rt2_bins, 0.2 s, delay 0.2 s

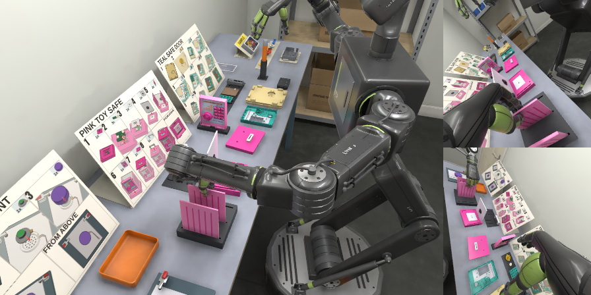R 301 -305 383, 0 1 -100, 92 39 1, 96, tips 15 -12 123, 21 106 124, 4 106 125, -13 107 122, -28 104 102. L 489 253 147, 0 1 -100, 26 97 1, 0, tips 15 -38 124, 23 -53 125, 6 -53 125, -10 -40 62, -21 -40 56. Base. Camera 396 938 880, 5 -77 -64, -100 -7 -1

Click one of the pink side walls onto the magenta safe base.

0 128 128 128 128 128 128 0 128 128 128 128 128 128 128 128 128 128 128 128 128 128 128 117 126 144 128 128 128 254 128 128 128 128 128 128 128 128 128 128 128 127 128 127 127 128 128 128
